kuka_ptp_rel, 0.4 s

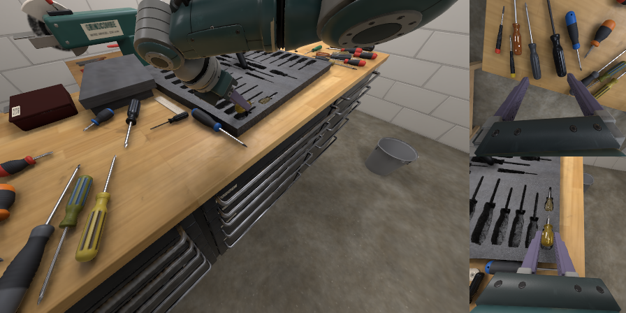R joints 52 18 -64 55 15 -101 -62, 416 -312 68, 5 -70 -71, -100 -8 0, 25. L joints 54 53 -53 86 68 -91 -130, 387 299 124, 8 -3 -100, 42 -91 6, 80. Torso joints 741. Camera 157 -53 283, 48 -44 -76, -68 -74 0

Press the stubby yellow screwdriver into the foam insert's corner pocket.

R: PTP_REL {A1 -0.47, A2 -1.53, A3 -0.47, A4 -3.27, A5 -0.53, A6 2.26, A7 0.27}
R: GRIP(18.6)
